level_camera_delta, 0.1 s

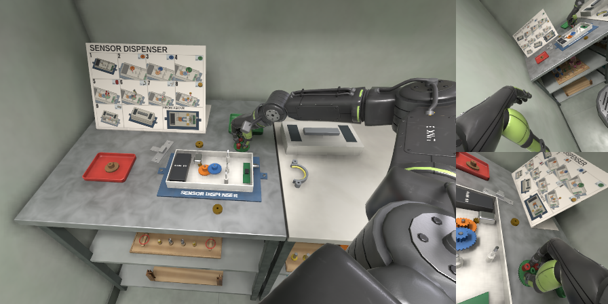R 44 521 560, -2 100 1, -70 -2 71, 5, tips 15 32 124, 15 61 125, 7 43 74, -10 41 66, -21 40 59. L -480 269 -124, 0 100 0, 7 0 -100, 96, tips 15 12 123, 21 -106 124, 4 -106 125, -13 -107 122, -28 -104 102. Base. Head -36 45. Camera 1344, 0 71 71, 100 0 0

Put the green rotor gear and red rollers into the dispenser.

R500501500500500500501t500500500i500501500m500500499r500500500l499500499 L500500500500500500500 B500500500 E501500
